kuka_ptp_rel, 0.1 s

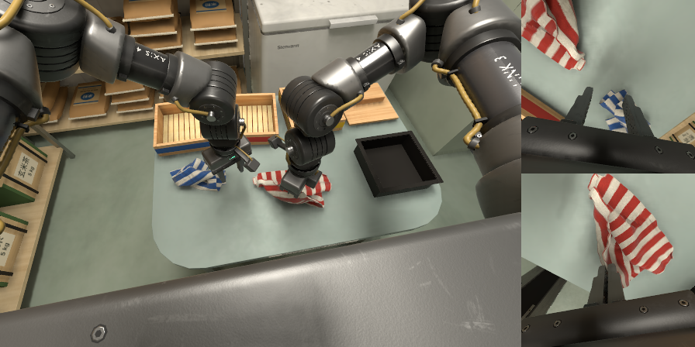R joints 92 19 -118 127 -66 -15 148, 369 -153 106, 0 0 -100, 74 -67 0, 3. L joints 99 -6 -127 97 -52 5 36, 453 7 103, 0 1 -100, -41 91 1, 47. Torso joints 804. Camera 115 -13 682, 48 -9 -87, -18 -98 0

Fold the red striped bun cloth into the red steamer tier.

R: PTP_REL {A1 -0.22, A2 -0.50, A3 0.00, A4 0.38, A5 -0.13, A6 -0.42, A7 1.08}
R: GRIP(0.0)
L: PTP_REL {A1 0.29, A2 -0.32, A3 -0.49, A4 -0.14, A5 0.53, A6 0.32, A7 -3.78}
